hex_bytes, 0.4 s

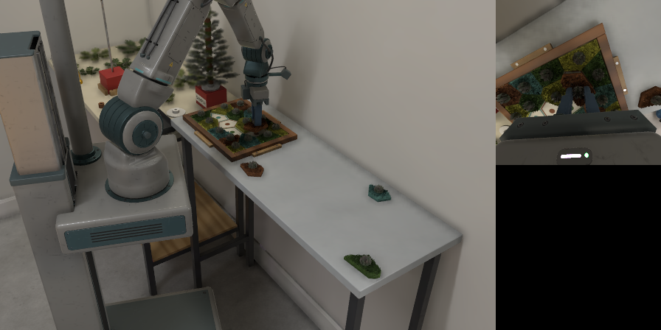R 22 784 1430, 0 100 0, 22 0 -97, 21. Camera 1621, 0 55 83, 100 1 0

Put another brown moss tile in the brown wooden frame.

8037F88F7800800800D64
